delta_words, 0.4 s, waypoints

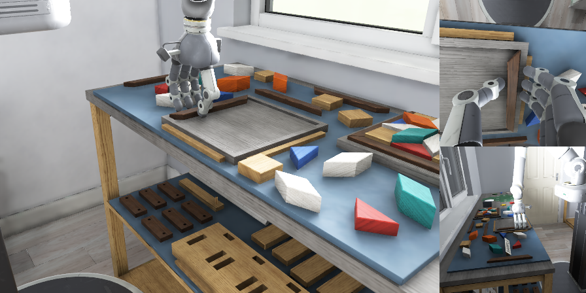R -58 323 943, -4 100 7, -60 -8 79, 34, tips 0 -29 176, 30 29 178, 0 29 178, -30 27 178. Base. Camera 375, 0 42 91, 100 0 0

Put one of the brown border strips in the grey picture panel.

R up 2 tipaway 0 close 1t500499500i500498500m500499500r500500500 B500500500
